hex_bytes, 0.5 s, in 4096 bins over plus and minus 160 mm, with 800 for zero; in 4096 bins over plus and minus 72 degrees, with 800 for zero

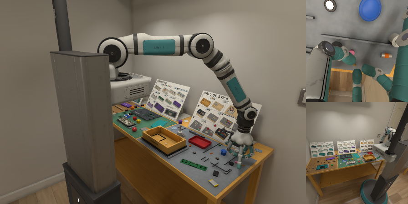R 460 573 831, 0 100 0, 99 0 -12, 18, tips 0 -17 133, 110 -36 132, 10 14 132, -10 14 132, -110 -36 132. Base. Camera 1465, 0 31 95, 100 -1 0

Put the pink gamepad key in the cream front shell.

7CF7B58367FC80378EE25800800800800800800800800800800800800800800800800800800
